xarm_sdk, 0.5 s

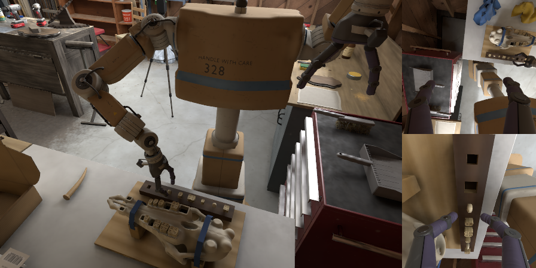R 290 -195 75, 5 30 -95, -99 17 0, 44, tips 0 -30 146, 0 30 147. L 341 227 575, 0 0 -100, 0 -100 0, 126, tips 0 75 146, 0 -74 147. Base. Camera 858 -9 806, -78 -9 -62, -15 99 3
right.set_servo_cartesian([290.3, -194.6, 74.6, 180.0, 18.0, -99.9])
right.set_gripper_position(294)
right.move_thumb(0.0, -30.3, 146.3)
right.move_index(0.0, 29.8, 146.6)
left.set_servo_cartesian([340.8, 227.1, 575.5, -179.9, 0.1, 0.0])
left.set_gripper_position(850)
left.move_thumb(0.0, 74.6, 146.0)
left.move_index(0.0, -74.0, 146.5)
base.move(0.0, 0.0, 0.0)

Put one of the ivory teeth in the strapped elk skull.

right.set_servo_cartesian([288.2, -195.2, 57.9, 180.0, 18.0, -99.9])
right.set_gripper_position(135)
right.move_thumb(0.0, -18.3, 146.2)
right.move_index(0.0, 17.8, 146.6)
left.set_servo_cartesian([340.8, 226.9, 575.5, -179.9, 0.1, 0.0])
base.move(0.1, 0.1, 0.0)
